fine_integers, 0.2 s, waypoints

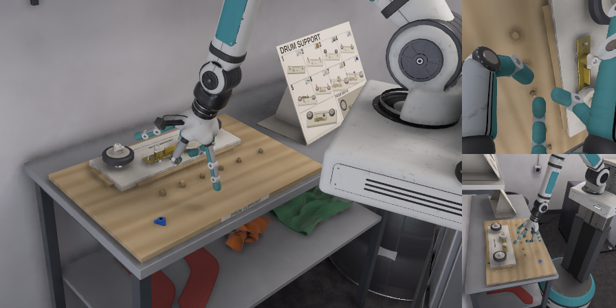R 550 -79 102, 38 -6 -92, 1 -100 7, 31, tips 0 -24 132, 108 -35 133, 14 19 132, -14 19 132, -112 -36 129. Base. Camera 43 900 748, 32 -81 -50, -91 -40 7
55040,-7887,10232,30145,356,5867,3120,0,-2351,13216,10846,-3507,13321,1366,1936,13209,-1378,1915,13231,-11244,-3627,12942,0,0,0

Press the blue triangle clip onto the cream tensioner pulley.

53145,-2620,10191,30148,457,7505,3083,0,-2410,13205,11053,-3613,13115,1372,1867,13204,-1445,1962,13196,-11235,-3623,12959,2,2,1
